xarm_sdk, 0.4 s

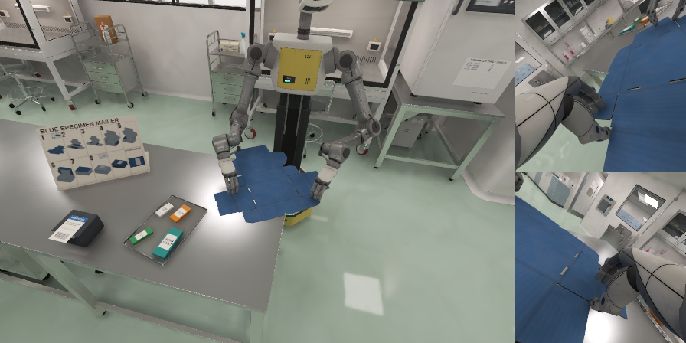R 694 -229 24, 28 15 -95, 84 44 32, 37, tips 14 25 134, 25 79 135, 6 79 135, -11 80 131. L 637 175 16, 21 -10 -97, -88 41 -23, 39, tips 14 -23 134, 25 -79 135, 6 -78 135, -11 -80 131. Base. Camera 1516 22 894, -74 -12 -66, -18 98 3
right.set_servo_cartesian([694.4, -229.1, 23.9, 161.5, 0.1, 117.8])
right.set_gripper_position(307)
right.move_thumb(14.4, 25.1, 133.7)
right.move_index(25.1, 78.7, 135.3)
right.move_middle(6.3, 78.8, 135.4)
right.move_ring(-11.1, 79.5, 131.3)
left.set_servo_cartesian([637.3, 174.8, 16.2, -166.9, 0.0, -114.8])
left.set_gripper_position(324)
left.move_thumb(14.0, -22.9, 134.3)
left.move_index(25.1, -78.8, 135.3)
left.move_middle(6.3, -78.3, 135.4)
left.move_ring(-11.2, -79.5, 131.3)
base.move(0.0, 0.0, 0.0)

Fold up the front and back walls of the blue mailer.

right.set_servo_cartesian([736.2, -208.6, 21.4, 160.2, 0.2, 116.4])
right.set_gripper_position(372)
right.move_thumb(13.4, 17.7, 134.6)
right.move_index(25.0, 78.9, 135.3)
right.move_middle(6.3, 78.9, 135.5)
right.move_ring(-11.2, 78.8, 131.3)
left.set_servo_cartesian([602.7, 175.0, 16.3, -166.9, 0.0, -114.8])
left.set_gripper_position(331)
left.move_thumb(14.0, -22.7, 134.3)
left.move_index(25.0, -78.9, 135.3)
left.move_middle(6.3, -78.0, 135.1)
left.move_ring(-11.2, -78.8, 131.3)
base.move(-0.1, 0.0, 0.0)
